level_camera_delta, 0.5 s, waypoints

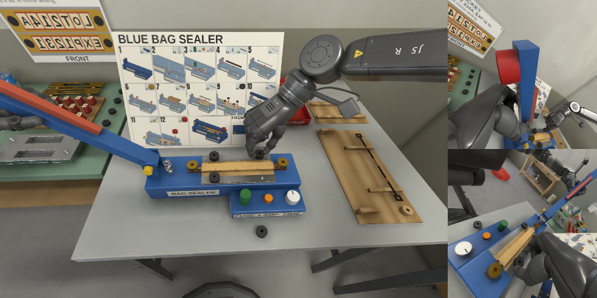R 92 360 291, 2 100 -1, -94 1 -34, 9, tips 16 31 124, 15 64 125, 6 45 63, -10 43 56, -22 42 51. L -292 204 246, 98 17 4, 4 0 -100, 16, tips 14 -24 124, 15 -66 126, 6 -45 62, -10 -43 55, -22 -41 51. Base. Head -4 40. Camera 447, 1 77 64, 100 -1 0

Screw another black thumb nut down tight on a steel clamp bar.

R500499500501563502491t502509497i502488497r500500500l500500500 L499500500500500500485t502484496i502515496m500500500r500500500l500500500 B500500500
